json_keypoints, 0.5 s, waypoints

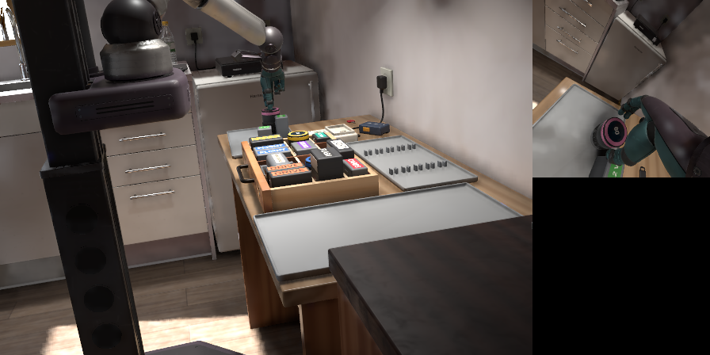R 444 524 865, -1 -1 -100, 20 98 -1, 66, tips 15 6 124, 24 87 125, 6 88 125, -10 40 66, -21 39 59. Base. Camera 68 -1181 1195, 19 93 -31, 97 -23 -10
{"arm": {"points": [445.0, 524.8, 985.2, 435.8, 481.5, 865.5, 452.7, 566.3, 864.8], "thumb": [14.6, 6.0, 124.5], "index": [23.6, 87.3, 125.4], "middle": [6.4, 87.5, 125.1], "ring": [-9.7, 40.2, 66.0], "little": [-21.1, 38.8, 59.3]}, "base": [0.0, 0.0, 0.000]}

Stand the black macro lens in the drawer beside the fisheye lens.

{"arm": {"points": [444.9, 525.8, 967.2, 438.9, 496.7, 847.2, 450.5, 555.0, 847.2], "thumb": [14.8, 13.9, 124.5], "index": [23.6, 77.1, 125.5], "middle": [6.3, 77.4, 125.1], "ring": [-9.7, 40.2, 65.5], "little": [-20.7, 38.7, 59.1]}, "base": [-0.4, 0.8, 0.000]}
